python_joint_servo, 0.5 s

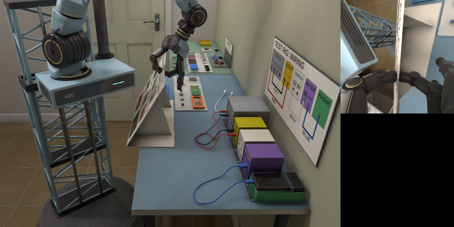R joints -23 22 43 127 -9 65 20, 228 324 234, -28 -38 -88, 53 70 -47, 0, tips 0 -11 157, 30 94 176, 0 9 159, -30 95 177. Torso joints 572. Base. Camera 1170 -339 683, -70 53 -49, 60 80 1
arm.servo_j([-0.405, 0.387, 0.748, 2.215, -0.161, 1.129, 0.356])
arm.gripper.move(0.000)
arm.move_thumb(0.000, -0.011, 0.157)
arm.move_index(0.030, 0.094, 0.176)
arm.move_middle(0.000, 0.009, 0.159)
arm.move_ring(-0.030, 0.095, 0.177)
torso.move(0.572)
base.move(0.000, 0.000, 0.000)

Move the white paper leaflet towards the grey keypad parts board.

arm.servo_j([-0.404, 0.388, 0.748, 2.214, -0.160, 1.132, 0.355])
arm.gripper.move(0.011)
arm.move_thumb(0.000, -0.021, 0.157)
arm.move_index(0.030, 0.102, 0.172)
arm.move_middle(0.000, 0.018, 0.160)
arm.move_ring(-0.030, 0.104, 0.172)
